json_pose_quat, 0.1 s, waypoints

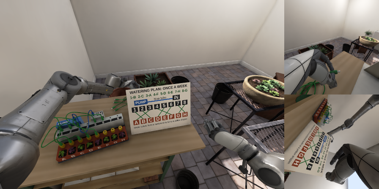R 504 -276 241, 98 3 -21, 2 97 23, 15, tips 15 29 134, 16 73 136, 7 47 80, -11 43 71. L 810 127 119, -16 -62 -77, -98 21 4, 0, tips 18 -39 122, 22 -60 123, 7 -49 68, -11 -46 60. Base. Head 7 42. Camera 139 10 715, 73 10 -67, 13 -99 0
{"right": {"position": [0.504, -0.276, 0.241], "rotation": [0.623, 0.078, 0.774, 0.084], "gripper": 0.015, "thumb": [0.015, 0.029, 0.134], "index": [0.016, 0.073, 0.136], "middle": [0.007, 0.047, 0.080], "ring": [-0.011, 0.043, 0.071]}, "left": {"position": [0.810, 0.127, 0.119], "rotation": [0.276, 0.598, -0.726, 0.199], "gripper": 0.000, "thumb": [0.018, -0.039, 0.122], "index": [0.022, -0.060, 0.123], "middle": [0.007, -0.049, 0.068], "ring": [-0.011, -0.046, 0.060]}, "base": [0.000, 0.000, 0.000], "head": [0.131, 0.732]}

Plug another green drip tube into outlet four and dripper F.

{"right": {"position": [0.503, -0.276, 0.241], "rotation": [0.618, 0.076, 0.778, 0.084], "thumb": [0.015, 0.028, 0.134], "index": [0.016, 0.072, 0.136]}, "left": {"position": [0.809, 0.137, 0.219], "rotation": [0.318, 0.511, -0.766, 0.226], "thumb": [0.021, -0.065, 0.110], "index": [0.024, -0.038, 0.109], "middle": [0.007, -0.048, 0.068]}, "base": [0.000, 0.000, -0.001], "head": [0.126, 0.733]}
